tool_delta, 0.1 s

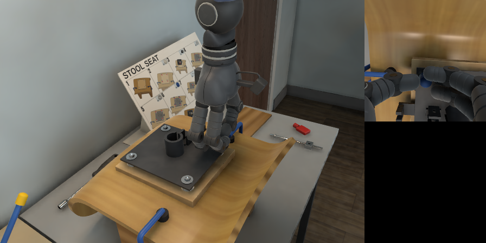R 52 386 518, 1 100 0, -56 1 -83, 10, tips 0 -19 159, 15 7 158, -15 19 161. Base. Camera 625, -4 54 84, 100 7 0

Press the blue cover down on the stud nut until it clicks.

R500500500500500500513t500495500i500513502m500503500 B500500500
